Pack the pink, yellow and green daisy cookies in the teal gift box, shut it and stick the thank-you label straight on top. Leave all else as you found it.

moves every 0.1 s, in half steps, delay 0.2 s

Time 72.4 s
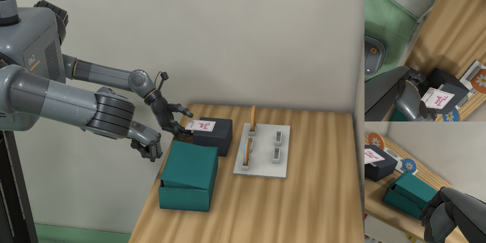C530 R467723588508600499595492469000t523544581i524547624m506544575r487540567e453645512 L494728645582509444507400495054t517487623i527416625m506418625r487460567e371681685

Lt500497500i500505500m500505500
Lt500497500i500505500m500505500
Lt500497500i499505500m500505500
Lt500497500i499505500m500505500
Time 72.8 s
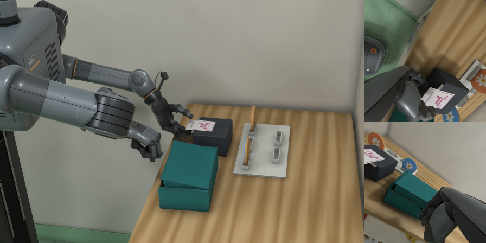C530 R467723588508600499595492469000t523544581i524547624m506544575r487540567e453645512 L494728645582509444507400495044t517483623i526422625m506424625r487460567e371681685

L498500500t500497500i499506500m500505500
Lt500496500i499506500m500505500
Lt500496500i499506500m500505500
Lt500496500i499506500m500505500
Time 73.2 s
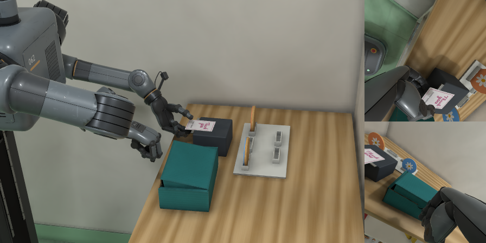C530 R467723588508600499595492469000t523544581i524547624m506544575r487540567e453645512 L494728645582509444507400495034t517480623i526428625m506431625r487460567e371681685

Lt500496500i499506500m500505500
Lt500496500i499506500m500505500
Lt500496500i499506500m500505500
Lt500496500i499507500m500505500
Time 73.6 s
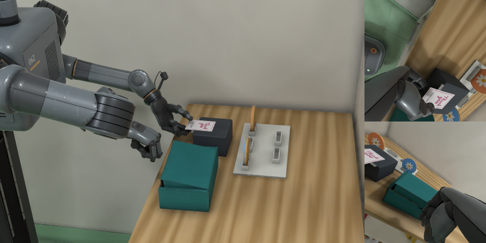C530 R467723588508600499595492469000t523544581i524547624m506544575r487540567e453645512 L494728645582509444507400495024t517476623i525435625m506436625r487460567e371681685

Lt500496500i499507500m500505500
Lt500495500i499507499m500506500
Lt500495500i499506499m500506500
Lt500495500m500505500
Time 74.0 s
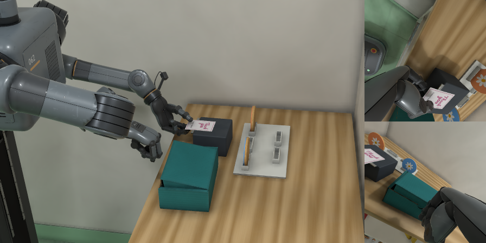C530 R467723588508600499595492469000t523544581i524547624m506544575r487540567e453645512 L494728645582509444507400495011t517471624i524444625m506443625r487460567e371681685

Lt500495500
L496498500t500495500
L492496500t500495500
L484492503t500498500m500501500
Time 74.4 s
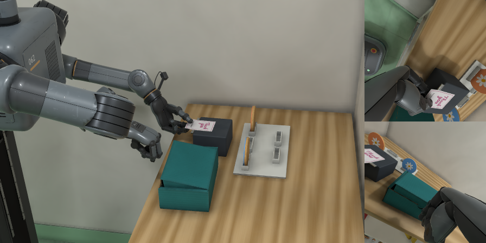C530 R467723588508600499595492469000t523544581i524547624m506544575r487540567e453645512 L494728645582509444507400495001t517465624i524448624m506448625r487460567e371681685

L478488505t500496498i500503499m500503498
L472476505500500502500t501492497i500505498m500506497r500500497
L468462503502500506500t501489496i499507498m500506497
L479438489503500512500t501490497m500503498r500500497
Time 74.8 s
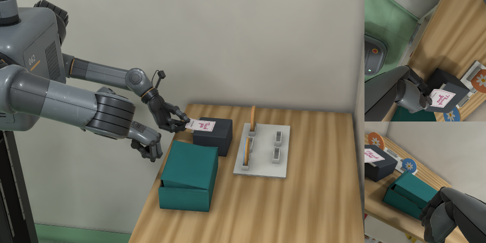C530 R467723588508600499595492469000t523544581i524547624m506544575r487540567e453645512 L491727646582509444507400495000t517463624i524448625m506449625r487460567e368679685

L497416470503498516500t501491497r500500497e521478529
L518416445503498520500t501491497r500500497e559498529
L533428426505498520500r500500497e597516526
L542440416505498520500r500500497
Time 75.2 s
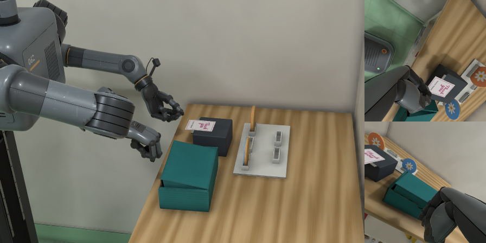C530 R466723588508600499595491469000t523544581i524547624m506544575r487540567e453645512 L486714644582516445515401494000t517460623i524449625m506452623r487460563e367673690

L546448412505498520500t501492497
L546452410503498520500t500499500i500501499m500499501r500499497
L544456410503498520500t501500500r500499499e653518469
L544460406505498520500t500500499r500499501e652516449
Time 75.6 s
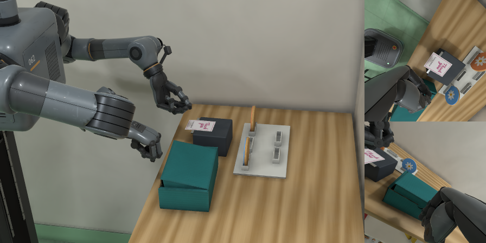C530 R467723588508600499595491469000t523544581i524547624m506544575r487540567e453645512 L494701626579530447530405491000t517460623i524449625m506452623r487460559e392677694

L542462402505498520500r500500502e645510433
L531472398503498520500t500498500r500500502e629504422
L517486395503498520500r500500502e606502417
L488512412503498520500e565508431
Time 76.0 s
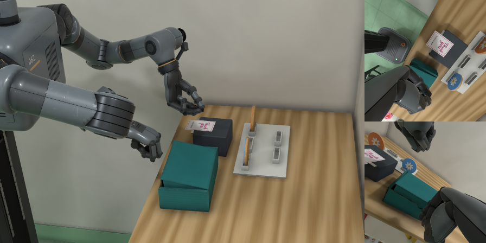C530 R467723588508600499595491469000t523544581i524547624m506544575r487540567e453645512 L504692603574545450546412488000t517461622i524449624m506451624r487459559e431681680

L455542440503498520500e516518457
L434560467503498520500
L429564483503498518500
L444552493503498514500
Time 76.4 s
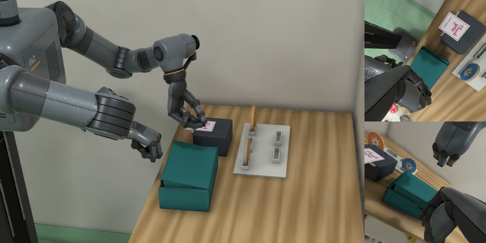C530 R467723587508600499595492469000t523544581i524547624m506544575r487540567e453645512 L499698587567557453559420486000t517461623i524449624m506451624r487459561e438684669

L464536496502500510500
Ri500499500 L482520495
L488512497
L490506498500500500500
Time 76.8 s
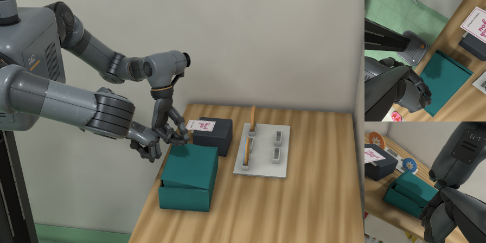C530 R465724587508600499595492469000t523544581i524547624m506544575r487540567e453646513 L490707586562564455566426486000t517461623i524449624m506452624r487459561e434686669

Lm500499500
hold
R508490502500500502500 L498502504t500500499i500499500m500496500r500500501
R506490502 L505498512t500506500i501492501m500489501r500500502
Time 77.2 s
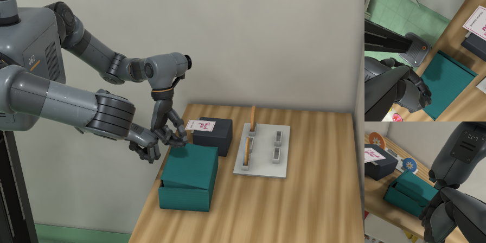C530 R465724587510600499595491469000t523544581i523547624m506544575r487540567e453646513 L489708585560566455567428485000t517461623i524449624m506452624r487459561e434686669

L513492525t500512500i501487501m500485501r500499503
L524486539t500513501i501486500m500484501r500499504
L522488543i501490499r500500503e487492525
L514494541i501495500r500502503e481496523
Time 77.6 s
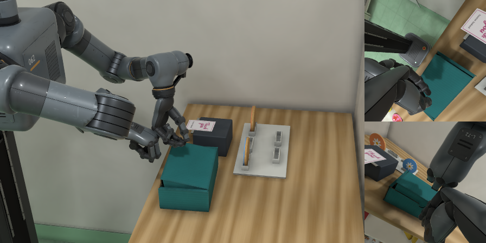C530 R466723588510600499595491469000t523544581i523547624m506544575r487540567e453645513 L491707589560566455567428485012t517468623i525439625m506440624r487458563e434685672

R504486498500502500500 L505498556498500490500
R512464495500504500500 L499498576497500480500
R524454495500504500500 L490500593497500474500
R536458494e501468484 L479502599495500472500e379474574
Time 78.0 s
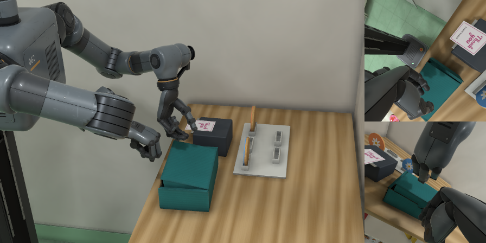C530 R467721587509600499595491469000t523544581i523547624m506544575r487540567e453643511 L494706600564562454563424486026t517475624i525432625m506432625r487460567e425682682

R548472492e501470486 L470512595495500470500e357470561
R556488489e499480488 L468524592497500470500e350464545
R548516490 L468536586497500470500
R536540492 L468546584495500470500
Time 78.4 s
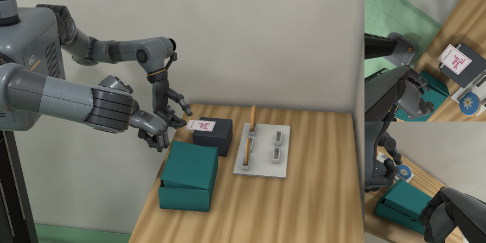C530 R474713586509600499594491467000t523544581i523547624m506544575r487540567e453639509 L490706619574547452548413489026t517475624i525432625m506432625r487460567e404678693

R520550495 L472554581495498470500
R508544498 L474560581495498470500
R504538500 L479562575495500470500
R504536500e501512512 L487560567495500472500
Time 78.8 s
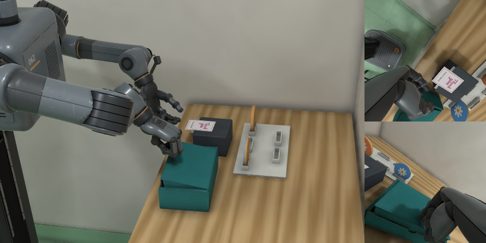C530 R482721585509600499594491467000t523543581i523547624m506544575r487540567e453642509 L484716639583526451525404493026t517475624i525432625m506432625r487460567e369668695

R502530500i500501500 L498546546497498480500
R502520500 L509528520500498490500
R500512496i500502501 L512512501
R502502490
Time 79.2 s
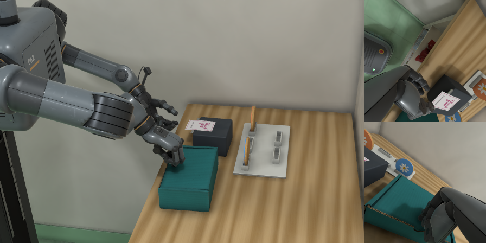C530 R483726585510600499594490467000t523543581i523545623m506544575r487540567e453644510 L481727651587510451509400496026t517475624i525432625m506432625r487460567e363667692

R503480480i500503501 L504502500500500500500
R505454468
R504434462500502502500e494452458
R506432456500506504500
